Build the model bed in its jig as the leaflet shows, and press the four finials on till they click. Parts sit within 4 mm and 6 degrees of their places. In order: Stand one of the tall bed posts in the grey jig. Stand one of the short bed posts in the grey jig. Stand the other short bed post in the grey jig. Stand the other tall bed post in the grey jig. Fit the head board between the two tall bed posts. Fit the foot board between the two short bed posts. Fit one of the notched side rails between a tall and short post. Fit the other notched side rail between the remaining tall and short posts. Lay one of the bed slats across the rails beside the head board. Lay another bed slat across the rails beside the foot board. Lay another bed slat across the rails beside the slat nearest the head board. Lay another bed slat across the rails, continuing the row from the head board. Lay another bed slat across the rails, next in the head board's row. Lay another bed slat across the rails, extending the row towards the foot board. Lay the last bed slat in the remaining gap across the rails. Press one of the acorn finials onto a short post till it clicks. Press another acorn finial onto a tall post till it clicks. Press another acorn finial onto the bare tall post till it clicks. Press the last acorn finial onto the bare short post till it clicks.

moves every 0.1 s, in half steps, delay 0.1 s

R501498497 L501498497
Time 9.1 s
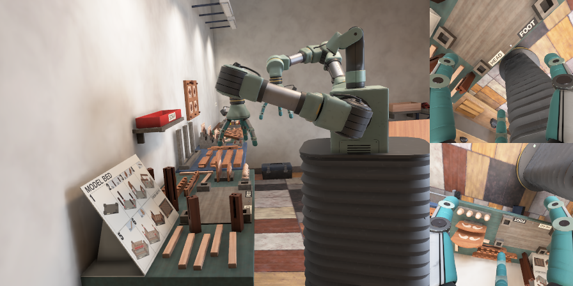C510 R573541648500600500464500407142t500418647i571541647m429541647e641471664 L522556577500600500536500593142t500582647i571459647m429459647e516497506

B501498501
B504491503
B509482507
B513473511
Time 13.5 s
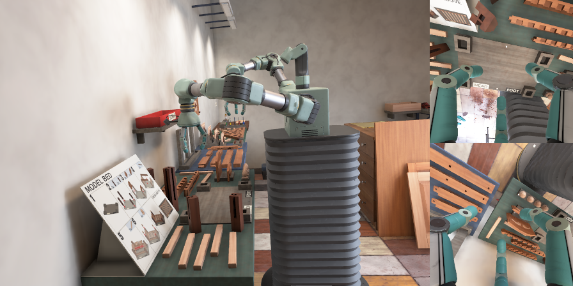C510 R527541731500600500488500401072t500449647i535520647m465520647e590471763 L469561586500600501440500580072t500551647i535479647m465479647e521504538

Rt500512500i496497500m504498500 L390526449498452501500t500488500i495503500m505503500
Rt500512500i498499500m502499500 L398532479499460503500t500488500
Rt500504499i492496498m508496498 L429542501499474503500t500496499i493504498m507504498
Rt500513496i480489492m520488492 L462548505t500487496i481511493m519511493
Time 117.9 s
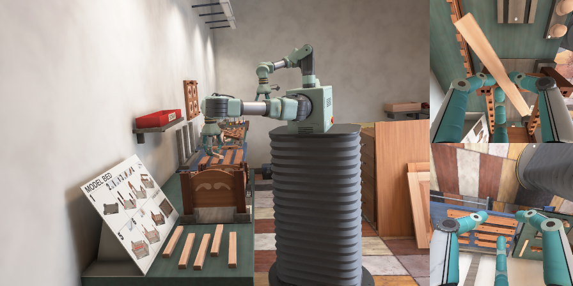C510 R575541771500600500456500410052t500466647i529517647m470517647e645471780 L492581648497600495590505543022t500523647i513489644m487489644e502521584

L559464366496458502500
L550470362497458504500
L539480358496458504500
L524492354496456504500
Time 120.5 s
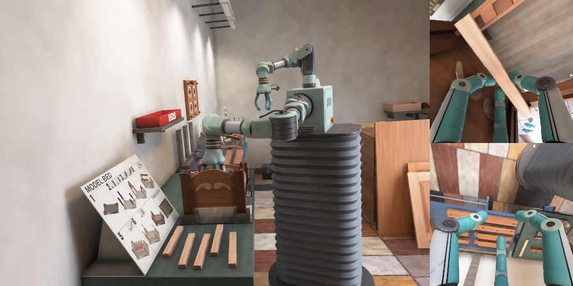C510 R575540771500600500456500410052t500466647i529517647m470517647e645471780 L493596556495599486511515598021t500523647i513489644m488489644e557538529

L503498501498500501500
L503502501
L503506501
L503508501
L505508502
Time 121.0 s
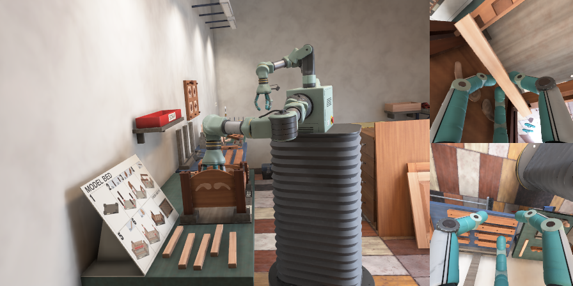C510 R575541771500600500456500410052t500466647i529517647m470517647e645471780 L493597556494599485511516598021t500523647i513489644m488489644e557538529

L507506501499500498500
L508504503498500496500
L504500504499500494500
L502500508
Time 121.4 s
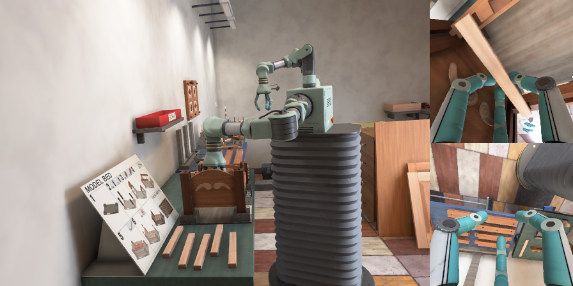C510 R575540771500600500456500410052t500466647i529517647m470517647e645471780 L493598556495599484511516598021t500523647i513489644m488489644e556538529

L500498509
L501500506
L501502502
L501504497
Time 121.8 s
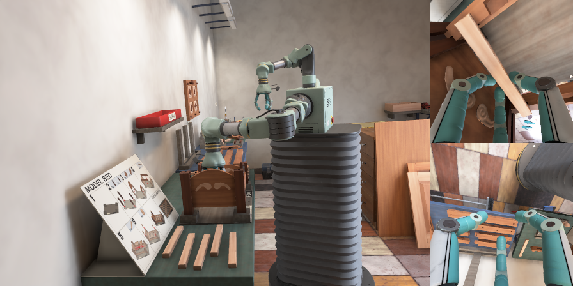C510 R575541771500600500456500410052t500466647i529517647m470517647e645471780 L493599557498599484511516598021t500523647i513489644m488489644e555537529

L502506495
L503504496
L504502498
hold
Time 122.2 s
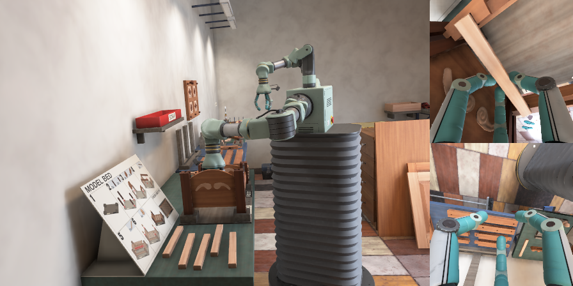C510 R575541771500600500456500410052t500466647i529517647m470517647e645471780 L493600557498599484511516598021t500523647i512489644m488489644e555537529

hold
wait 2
Lt500493497i498504498m503504498
L502496499500502500500t500498499i499501499m501501499
Lt500501500i501500500m499500500
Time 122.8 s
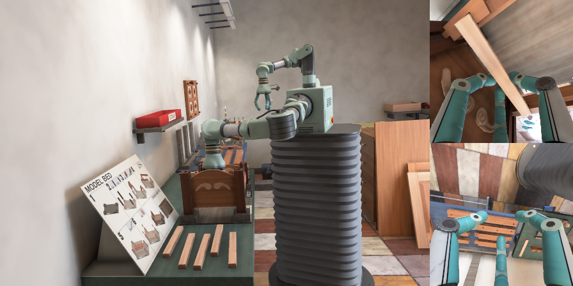C510 R575541771500600500456500410052t500466647i529517647m470517647e645471780 L493601557498599484511516598021t500523647i512489644m488489644e555537529

Lt500502500i502499500m498499500
Lt500503500i503498501m496498501
Lt500503499i504498500m496498500
Lt500502500
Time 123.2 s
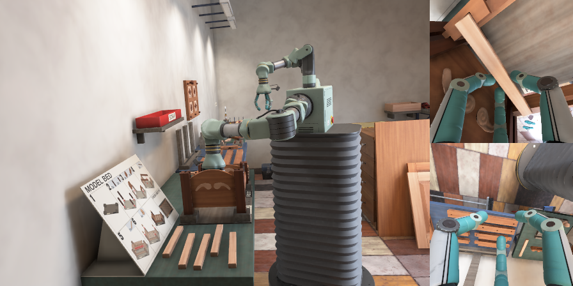C510 R575540771500600500456500410052t500466647i529517647m470517647e645471780 L493601556497599485512516598027t500526647i514488644m485488644e555537529

L503492501t500501500i504499501m496499501
L503470501i505499502m495499502
L503440501t500504500i509498502m491498502
L503406501t500506500i510497502m490496502
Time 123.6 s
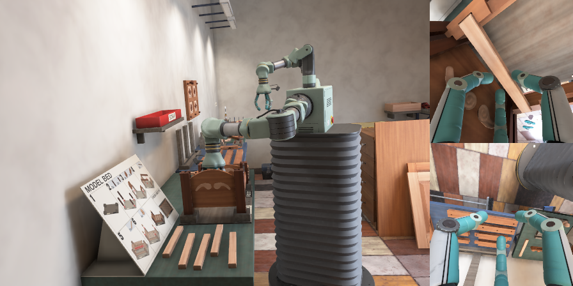C510 R575541771500600500456500410052t500466647i529517647m470517647e645471780 L493598556497599485512516598034t500528647i519486645m481487645e555537529

L503384501i509497501m492497501
L503364496500496500500m495498501e483484506
L505360488501490502500m497499500
L511378459502470504500
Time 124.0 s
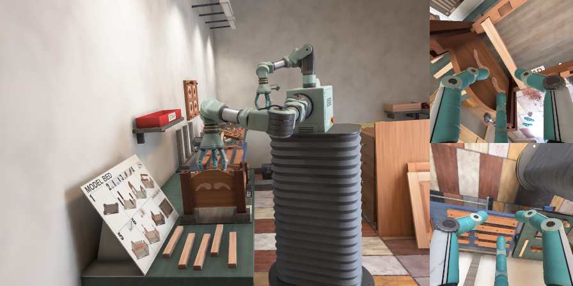C510 R575541771500600500456500410052t500466647i529517647m470517647e645471780 L493578556497599485511516598050t500533647i529483647m472483647e554535529

Re496500500 L516414429505452506500e522474491
L522466404507436505500e548482485
L525510392508430507500e558490478
Re496500502 L525538387508426507500e562496481
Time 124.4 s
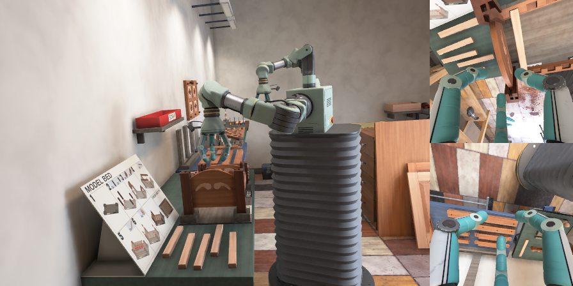C510 R575540771500600500456500410052t500466647i529517647m470517647e645471780 L496565544498599488482512598051t500534647i529483647m471483646e557531528

L525552387506426508500e560498486
L523556388505426506500e550498489
L524556390507426505500
L523556388507424505500
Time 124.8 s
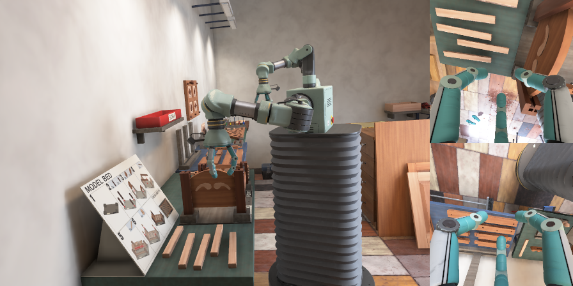C510 R575541771500600500455500410052t500466647i529517647m470517647e644471780 L499574523499600492440506580051t500534647i529483647m471483646e568531525

L525556387507424505500
L523558388506426504500
L524562390506428504500
L523580397505432502500e479538506
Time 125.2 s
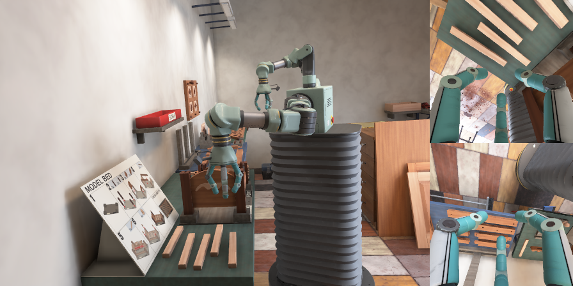C510 R575540771500600500455500410052t500466647i529517647m470517647e644471780 L503585504500600497411501545051t500534647i529483647m471483646e571534524

L520598410504438500500e472542511
L516608432503454501500e468546511
L511606454500470500500e470542512
L506590477498484501500
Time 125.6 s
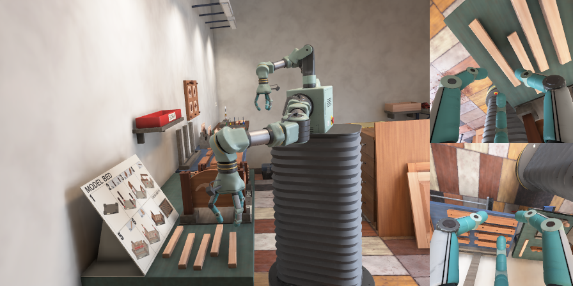C510 R575540771500600500456500410052t500466647i529517647m470517647e644472780 L506603488500600500401500511052t500534647i529483647m471483646e566540526

L504570489498492501500
L503540496
hold
L503502501
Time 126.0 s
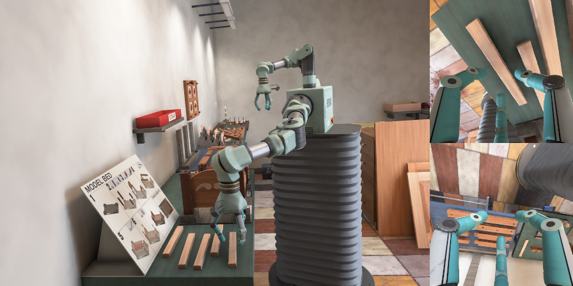C510 R575540771500600500456500410052t500466647i529517647m470517647e645472780 L506615486500600499400500506052t500534647i529483647m471483646e563546527

hold
hold
L505512502
L506526504503500501500t500495500i496502500m503502500
L506534504t500488500i489506500m510506500
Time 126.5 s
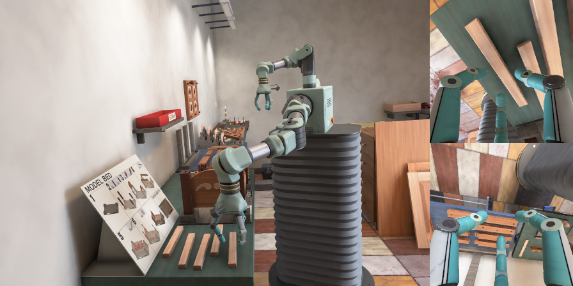C510 R575540771500600500456500410052t500466647i529517647m470517647e645472780 L506616486500600499400500506052t500534647i529483647m471483646e563546527

L503528501t500488500
Lt500494500i490506500m510506500
L503504501t500501500i495503500m504503500
Lt500499499i499501499
